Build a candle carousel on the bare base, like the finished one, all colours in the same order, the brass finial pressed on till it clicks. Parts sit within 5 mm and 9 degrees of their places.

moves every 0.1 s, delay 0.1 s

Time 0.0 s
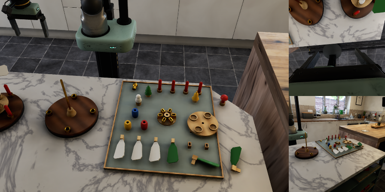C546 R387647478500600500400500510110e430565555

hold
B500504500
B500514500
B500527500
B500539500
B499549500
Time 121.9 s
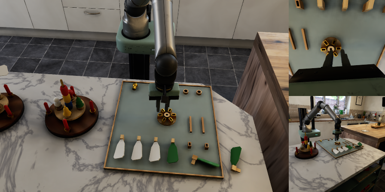C546 R523698419500600500400500497022e515599499

R506505500
hold
hold
hold
R499499500499500500540
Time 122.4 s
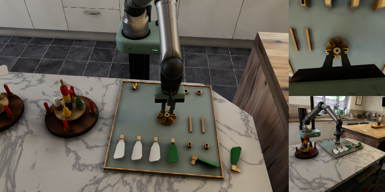C546 R525701420500600500400500497022e516600499

R499500500500500500540
R500500500500500500540
R500500500500500500529
hold
hold
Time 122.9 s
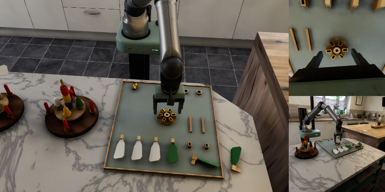C546 R525700420500600500400500497088e516599499

R500503500500501500500
R499507500
R499510500
R500513500
R500513500
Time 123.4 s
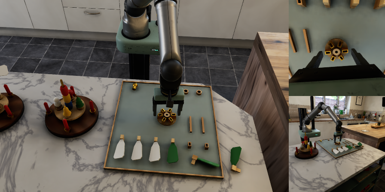C546 R525705420500600500400500498088e516601498

R500510500
R500505500
hold
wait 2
R500500500500500500460
R500500500500500500460
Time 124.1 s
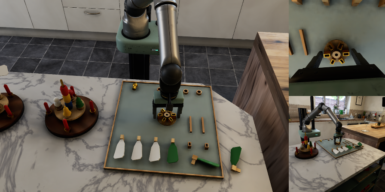C546 R525707419500600500400500498088e517602497

R500500500500500500460
R500500500500500500490
R499496500500500500490
R497487500500500500490
R488479501500496500500
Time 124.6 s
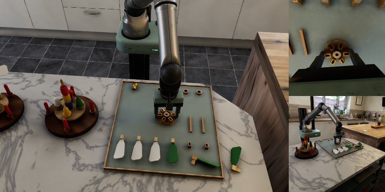C546 R524705419500600500400500498074e516601498

R476475501500490500500
R466472501500486500500
R460471502500484500500
R458471502500483500500
R457472502500483500500
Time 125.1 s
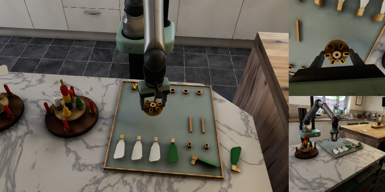C546 R505689420500600500404500472074e504592502

R457473502500483500500
R456473502500483500500
R456473501500483500500
R456473502500483500500e482494506
R456474502500483500500e483495505
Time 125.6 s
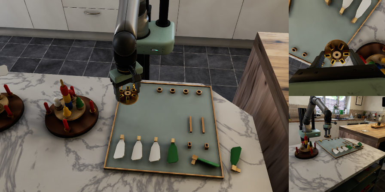C546 R481674422501600499419500442074e491587507

R456474502500483501500e480496504
R455475502501483501500
R456475502500483500500
R455476501500483500500
R454477501500483500500
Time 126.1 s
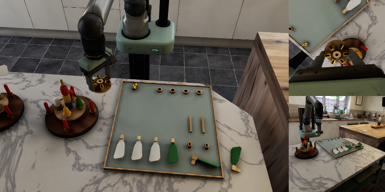C546 R456660423500600500442500418074e479586509

R454479501500483500500
R453482502500483500500
R456487501500483500500
R462493500500483501500
R471500500500487501500
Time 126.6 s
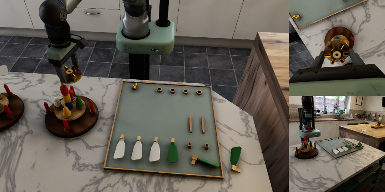C546 R431652423500600500472500404074e466591507

R480506500500493500500
R488507499
R496504499
hold
hold
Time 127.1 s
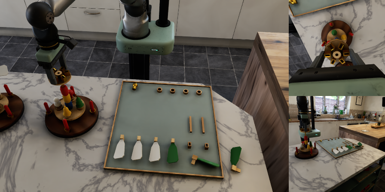C546 R426654423500600500478500402074e463593505

hold
R500503500500499500500
R501506500
R501508500
R500507500499500500500
R500508500
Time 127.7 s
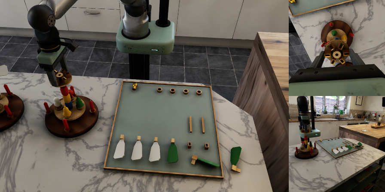C546 R426657423500600500479500402074e463593506

R500509500
R500513500
R500517500
R500513500
R500508500
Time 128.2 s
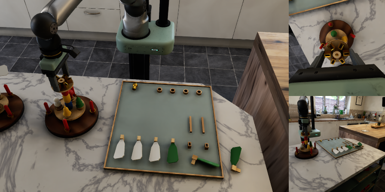C546 R426664423500600499479500402074e463594505

R500503500
R500501500
hold
hold
R500500500500500500536
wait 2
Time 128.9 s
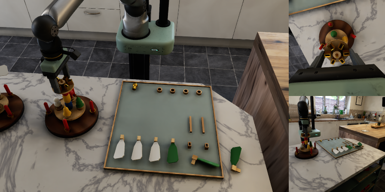C546 R426665423500600499479499402098e463594505

hold
R500496500
R500489500
R505486498500499501500
R514490495501497502500
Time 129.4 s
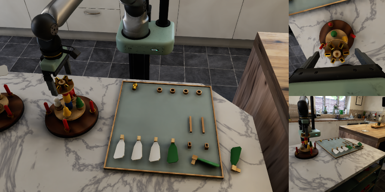C546 R426662423500600499479499402110e464593505

R525498490501494505500
R535504485500490508500
R542507483500487509500
R545509482500486510500
R545511481499487510500
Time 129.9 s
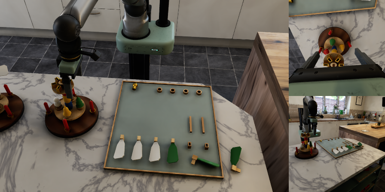C546 R443662416488599499497499400110e476592503

R545511481498487510500
R544512481498487510500
R545512480498487509500e531506493
R545512480497487509500
R545512480496486509500
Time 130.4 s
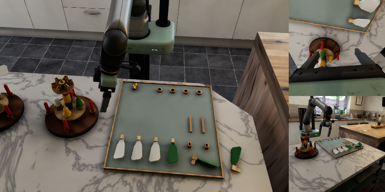C546 R469669405470595490522497403110e492594499

R544512481496486509500
R545513480496487509500
R546512479495487508500
R546512479494487508500
R545511480494487508500
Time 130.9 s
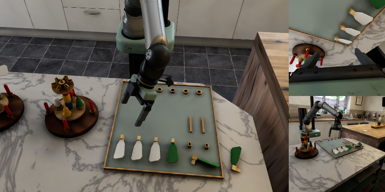C546 R494676394460587473547495412110e507601495

R546512480494487508500
R546512479493487507500
R547512479492486507500
R547512479492486506500
R547513480492487506500
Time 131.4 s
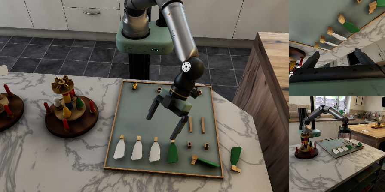C546 R520682382457576452569493428110e522611493

R547513480492487506500
R547514480492486505500
R545514480491487504500
R542514481491487504500
R535514485493489503500
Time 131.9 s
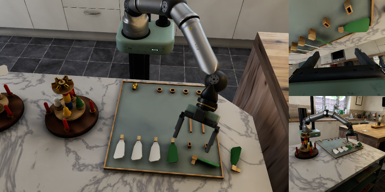C546 R546690371465563431585492449110e535627491

R524513490496494502500
R513509494498498501500
R505504498
hold
R500500500
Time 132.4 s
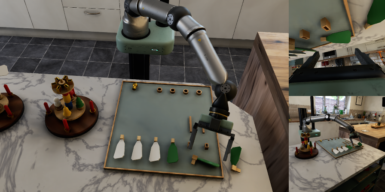C546 R555695367469558425590492456110e538634490

hold
hold
R500504500
R500509499
R501514499
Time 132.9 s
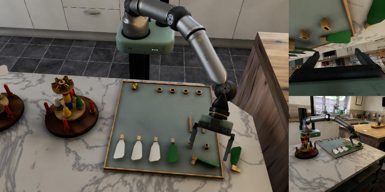C546 R555696367469559425590491456110e538636490

R501517499
R502518499
R501515499
R501511500
R501507500
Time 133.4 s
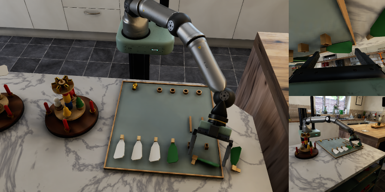C546 R555705366469559425589492456110e538642488

hold
hold
R500500500
hold
R500500500500500500460
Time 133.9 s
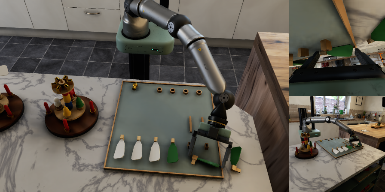C546 R556706366469558425590491456110e539643488

R500500500500500500460
R500500500500500500460
R500500500500500500490
R500499500500500500490
R500492500500500500490
R499484500
R497480501501502499500
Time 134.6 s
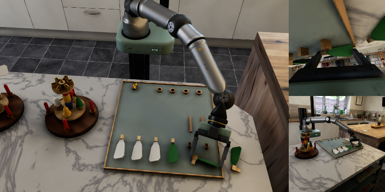C546 R556704366469558425590491456096e538640489

R493479503503505498500
R486479506505510497500
R479478508507514497500
R473480510508516496500
R469481513507516495500
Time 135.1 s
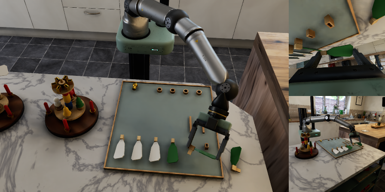C546 R548692369460566437580492441096e533637487

R465480514507516494500
R463481515507517494500
R463484515507517494500
R463484515506516493500
R462486515506516493500
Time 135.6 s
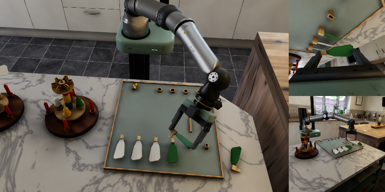C546 R529682377452578460557493418096e524628485

R462486515505516492500
R463487515505516492500
R462487516504516492500
R463488515503516492500
R463488515503516491500
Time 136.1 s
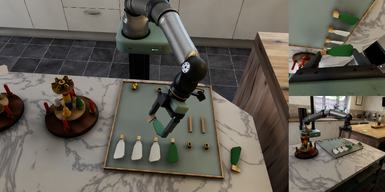C546 R508674386456588481528494404096e511619485

R463488515503516491500
R462488515502516491500
R463488514501516491500
R463488514501516491500
R464488513501516491500
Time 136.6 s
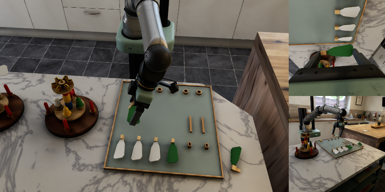C546 R487667394469595496496495400096e496611487

R464487513500516491500
R463487513499516491500
R463487514498516491500
R464487513498516492500
R464488512498516492500
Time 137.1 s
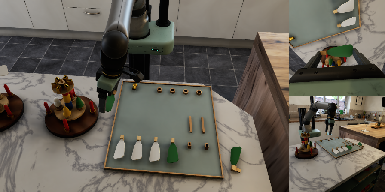C546 R466660402486599502465497407096e481604491

R464488511497516492500
R463488512496516492500
R463488512495516492500
R462490511495516492500
R462490511495516493500
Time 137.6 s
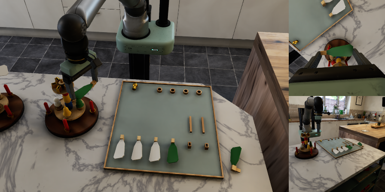C546 R446654408502600496437498422096e468599498

R462491511494516494500
R462491511493516494500
R461493511493516494500
R462496510493516495500
R464499510493516495500
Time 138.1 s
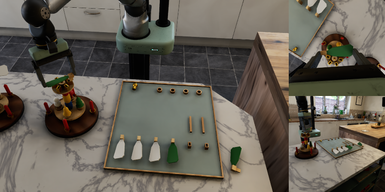C546 R425649414511598482416499446096e457594507

R469502509492516495500
R474505507492515496500e495491513
R482509505495510498500
R488511503498505499500
R493508502
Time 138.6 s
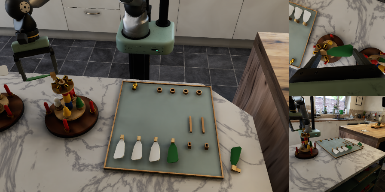C546 R410652418511594467405500468096e454591513

hold
hold
hold
hold
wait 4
R501502500500500501500
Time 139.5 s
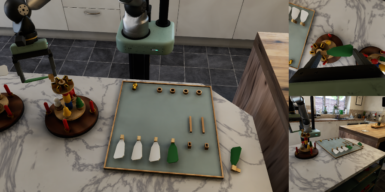C546 R409653419511594467405500469096e453591513

R501505500
R501507500
R500509500
R500509500
R500509500
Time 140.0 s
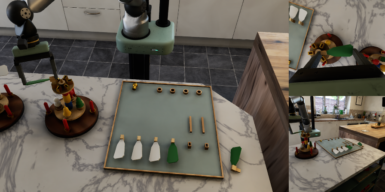C546 R409656419510594467405500469096e453591513

R501511500
R501513500
R501512500
R500501500
hold
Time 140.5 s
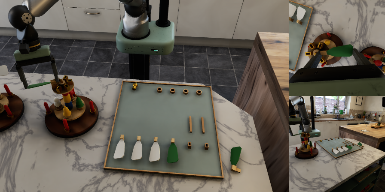C546 R410660419510594467405499469096e453592512

hold
R500500500500500500510
R500500500500500500506
hold
hold
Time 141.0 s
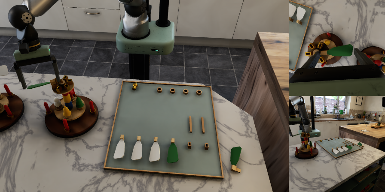C546 R410660419510594467405500469102e453592512

R500499500
R500494500
R500488500
R500483500
R500481500
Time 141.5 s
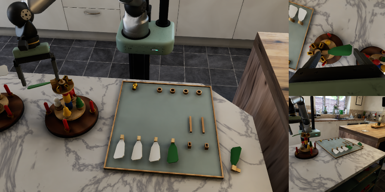C546 R410655419510594467405500469102e454591513

R500482500
R500486500
R500493500
hold
R500500500
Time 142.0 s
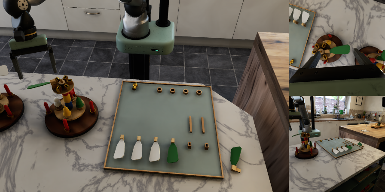C546 R410649419510594467405500469102e454591513

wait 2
B499507500
B499519500
B500533500
B500545501
B500553501
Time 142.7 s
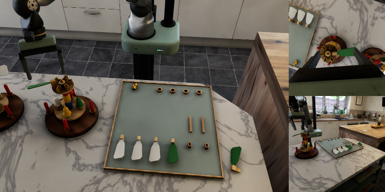C546 R423649417511594467405500469102e467591512

B500558500
B500560500
B499558501
B499552501
B501543500
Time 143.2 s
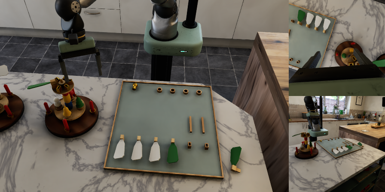C546 R455649415510594467405499469102e499591509

B500533500
B499520500
hold
hold
hold
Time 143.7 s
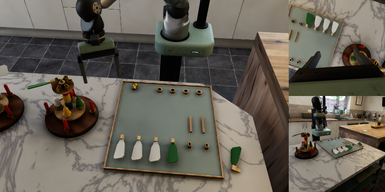C546 R464649413510594467405500469102e509591508

hold
hold
hold
R500499500500500500508
R502494499
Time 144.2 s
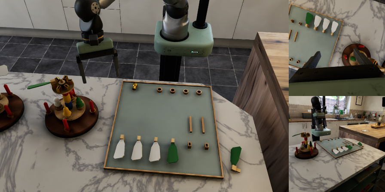C546 R465649413510594467405500469110e508591508

R505490498
R515495494498497499500
R527503490497493498500
R537509486496492498500
R543513483496491497500
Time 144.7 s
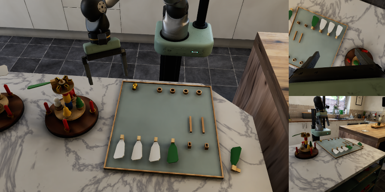C546 R476649409515592464408500461110e512589508

R546516483496490497500
R545519483496490497500
R546518483496491496500
R546519483496491496500
R545519483496490496500
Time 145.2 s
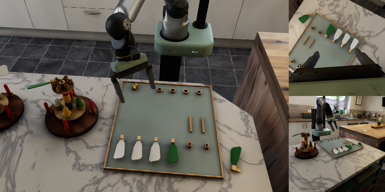C546 R501658399528588462417502445110e516590505

R545518484496490496500
R545519483496491496500
R545519484496491495500
R545519484497491495500
R545519484497491496500
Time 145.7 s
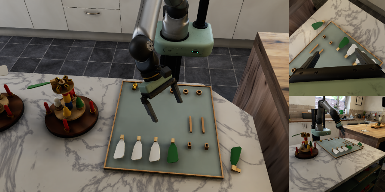C546 R527669390542582462429504430110e518596498

R545519484497490496500
R545519484497490495500
R544519484497491495500
R545519485498491495500
R545520485498491495500
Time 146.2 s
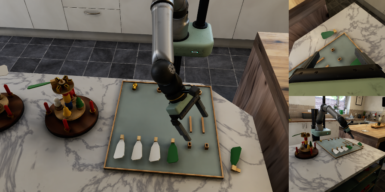C546 R552680381556576467443506418110e521608487

R545521485498491495500
R544520485498490495500
R543520485498490494500
R540521486498491494500
R536520488499492495500
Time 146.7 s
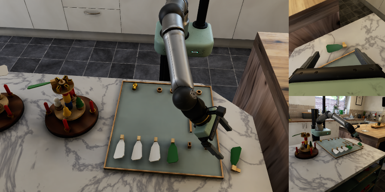C546 R576691373569569477460508409110e530630475

R527517491499495497500
R518513494
R508506497
R502502499500500500500
hold
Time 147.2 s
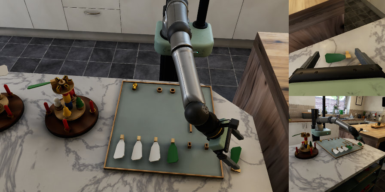C546 R585697370571567479465509407110e536641471

hold
R500504500
R499509501500499499500
R500514501
R500516501
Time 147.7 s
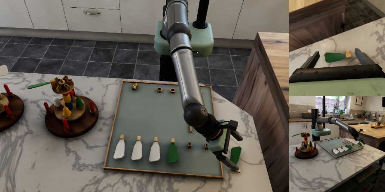C546 R585701370572566480466509406110e536644471

R501516501
R500515501
R500512501
R500507501
R500503500
